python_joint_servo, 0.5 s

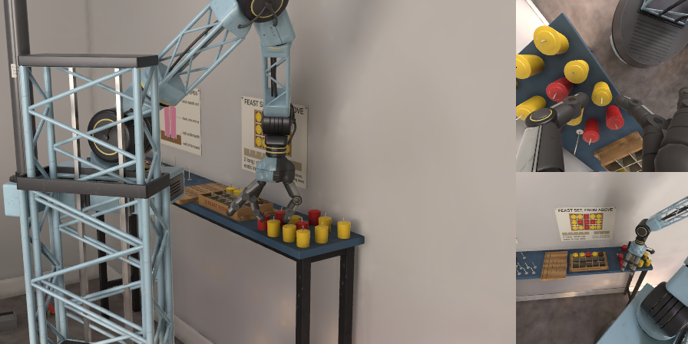R joints 98 43 59 136 -64 40 -91, 350 -324 61, -1 3 -100, -21 98 3, 47, tips 0 -36 176, 30 125 157, 0 34 178, -30 125 157. Torso joints 494. Camera -1497 -779 609, 94 26 -22, 26 -97 0
arm.servo_j([1.713, 0.756, 1.023, 2.369, -1.119, 0.699, -1.595])
arm.gripper.move(0.047)
arm.move_thumb(0.000, -0.036, 0.176)
arm.move_index(0.030, 0.125, 0.157)
arm.move_middle(0.000, 0.034, 0.178)
arm.move_ring(-0.030, 0.125, 0.157)
torso.move(0.494)

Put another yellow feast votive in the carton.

arm.servo_j([1.696, 0.775, 1.001, 2.371, -1.163, 0.690, -1.561])
arm.gripper.move(0.032)
arm.move_thumb(0.000, -0.030, 0.176)
arm.move_index(0.030, 0.124, 0.157)
arm.move_middle(0.000, 0.027, 0.178)
torso.move(0.495)
